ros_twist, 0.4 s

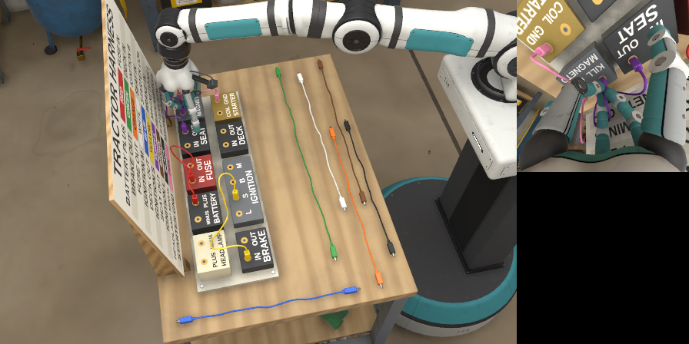R 814 -205 105, 9 0 -100, 100 0 9, 1, tips 0 -9 145, 92 -30 144, 5 7 145, -5 5 145, -92 -30 144. Base. Camera 731 747 1171, -6 -55 -84, -98 18 -5

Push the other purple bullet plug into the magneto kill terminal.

twist: {linear: {x: 0.002, y: 0.000, z: 0.021}, angular: {x: 0.00, y: 0.00, z: 0.00}}
gripper: {position: 0.044}
thumb: {thumb_x: 0.000, thumb_y: -0.040, thumb_z: 0.008}
index: {index_x: 0.031, index_y: -0.010, index_z: -0.022}
middle: {middle_x: 0.026, middle_y: 0.037, middle_z: 0.005}
ring: {ring_x: -0.031, ring_y: 0.044, ring_z: 0.006}
little: {little_x: -0.032, little_y: -0.011, little_z: -0.024}
cmd_vel: {linear: {x: 0.000, y: 0.000}, angular: {z: 0.000}}
